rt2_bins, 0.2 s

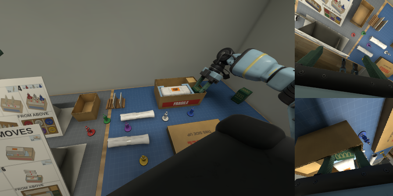R 462 -525 107, 0 51 -86, -93 31 18, 53. L 518 223 426, 0 0 -100, 0 -100 0, 110. Base. Head -26 46. Camera 181 -35 504, 63 -30 -72, -44 -90 0

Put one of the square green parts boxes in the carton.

0 128 128 123 128 128 128 146 128 128 128 128 128 128 0 128 128 128 128 128
